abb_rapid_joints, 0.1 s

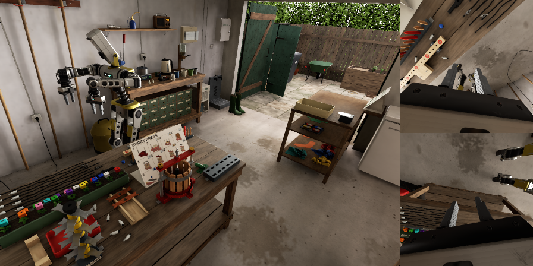R joints 94 -3 -76 57 85 -104 138, 505 43 1111, 0 0 -100, -98 -19 0, 40. L joints 107 54 -99 77 -81 97 -134, 503 361 1110, 0 0 -100, 39 -92 0, 40. Torso joints 473. Base. Camera 1299 1612 1743, -76 -42 -50, -51 86 6
T_ROB_R: MoveAbsJ [93.9,-3.0,-75.6,56.6,85.2,-103.9,138.3], vmax, fine, tool0;
T_ROB_R: g_MoveTo 40.5;
T_ROB_L: MoveAbsJ [107.4,54.3,-99.3,77.2,-81.2,97.1,-134.5], vmax, fine, tool0;
T_ROB_L: g_MoveTo 40.1;
Set_torso [472.9];
Set_base [0.0,0.0,0.0];

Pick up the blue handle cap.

T_ROB_R: MoveAbsJ [93.9,-2.7,-75.5,57.2,85.2,-103.9,138.7], vmax, fine, tool0;
T_ROB_L: MoveAbsJ [107.5,54.4,-99.3,77.5,-81.3,97.2,-134.3], vmax, fine, tool0;
Set_base [51.0,2.6,5.2];
